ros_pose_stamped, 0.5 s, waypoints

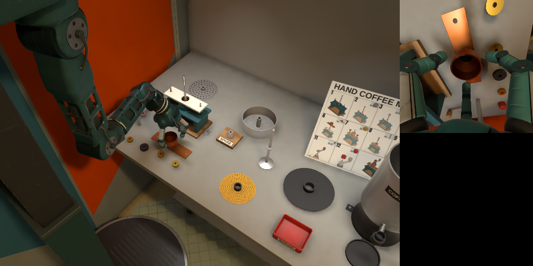R 372 49 805, 0 0 -100, -76 64 0, 77, tips 0 -47 152, 40 23 152, -41 24 152. Base. Camera -157 -611 1774, 48 45 -75, 67 -74 -2
pose: {position: {x: 0.3722, y: 0.0490, z: 0.8053}, orientation: {x: 0.421, y: -0.907, z: -0.001, w: 0.001}}
gripper: {position: 0.0769}
thumb: {thumb_x: 0.0000, thumb_y: -0.0466, thumb_z: 0.1521}
index: {index_x: 0.0403, index_y: 0.0233, index_z: 0.1522}
middle: {middle_x: -0.0409, middle_y: 0.0236, middle_z: 0.1524}
base: {forward: 0.0000, left: 0.0000, turn_left: 0.000}

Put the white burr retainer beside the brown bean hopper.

pose: {position: {x: 0.4122, y: 0.0334, z: 0.8881}, orientation: {x: 0.134, y: -0.991, z: -0.001, w: -0.002}}
gripper: {position: 0.0773}
thumb: {thumb_x: 0.0000, thumb_y: -0.0468, thumb_z: 0.1521}
index: {index_x: 0.0410, index_y: 0.0235, index_z: 0.1523}
middle: {middle_x: -0.0411, middle_y: 0.0240, middle_z: 0.1525}
base: {forward: -0.0001, left: 0.0000, turn_left: 0.000}
